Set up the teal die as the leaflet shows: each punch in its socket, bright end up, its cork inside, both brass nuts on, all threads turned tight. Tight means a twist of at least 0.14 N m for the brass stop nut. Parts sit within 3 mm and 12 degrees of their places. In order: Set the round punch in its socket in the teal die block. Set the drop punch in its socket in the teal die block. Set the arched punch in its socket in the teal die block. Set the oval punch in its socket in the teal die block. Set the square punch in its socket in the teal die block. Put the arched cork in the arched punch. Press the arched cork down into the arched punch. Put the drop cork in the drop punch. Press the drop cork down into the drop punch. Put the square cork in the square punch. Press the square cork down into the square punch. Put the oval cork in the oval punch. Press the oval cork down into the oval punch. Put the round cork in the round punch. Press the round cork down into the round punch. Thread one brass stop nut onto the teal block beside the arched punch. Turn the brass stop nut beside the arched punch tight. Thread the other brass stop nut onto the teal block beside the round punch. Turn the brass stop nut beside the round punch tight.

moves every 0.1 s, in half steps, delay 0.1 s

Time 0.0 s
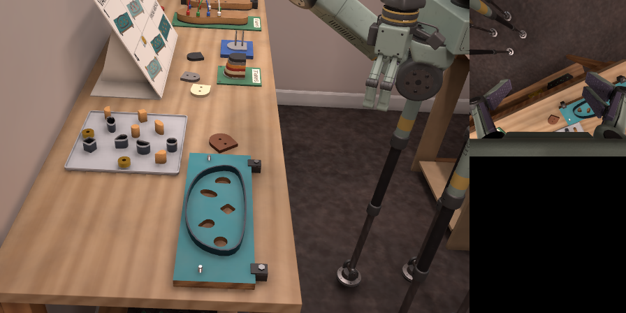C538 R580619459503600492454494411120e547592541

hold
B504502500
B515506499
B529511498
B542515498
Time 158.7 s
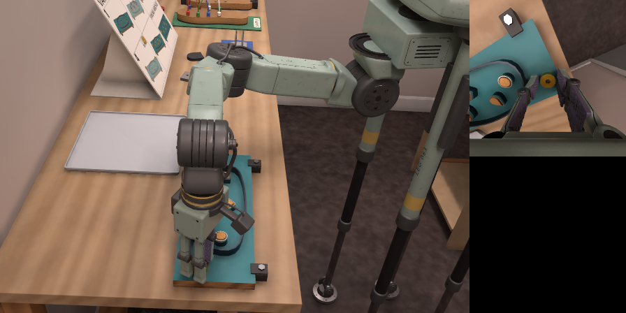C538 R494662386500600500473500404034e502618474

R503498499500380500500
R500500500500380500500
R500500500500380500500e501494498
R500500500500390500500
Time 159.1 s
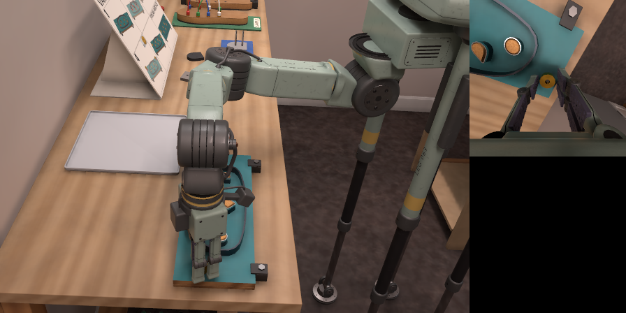C538 R494662386500600500557500418034e502619474

R500500500500428500500
hold
hold
hold
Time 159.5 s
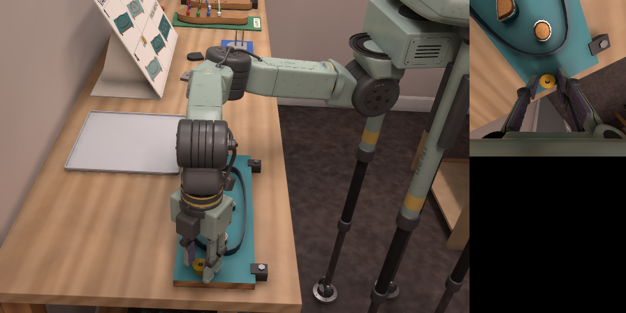C538 R494662386500600500586500449034e502619474

R500500500499500502486
hold
hold
hold
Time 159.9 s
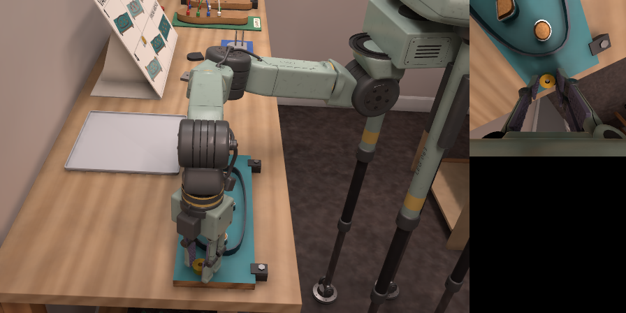C538 R494662386499600500586500449026e502619474

hold
hold
R500500500501508498500
R500500500501548498490
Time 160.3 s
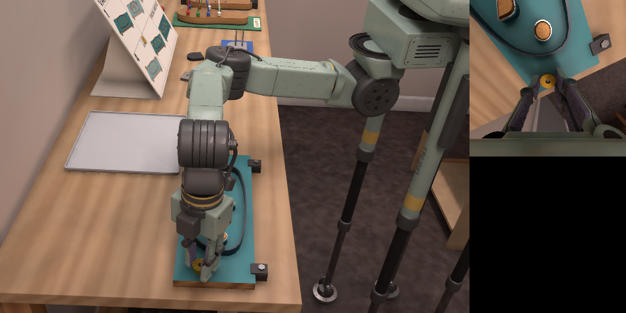C538 R494662386500600500585500447026e502619474

R500500500500592500500
R500500500500614500500
R500500500500618500500
R500500500500620500500
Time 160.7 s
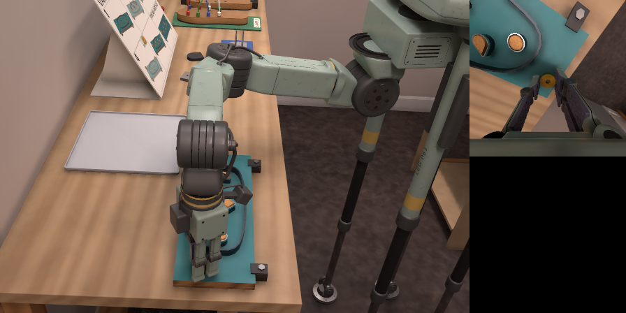C538 R494662386500600500525500403026e502617474

R500500500500618500500
R500500500500620500500
R500500500500622500500
R500500500500618500500
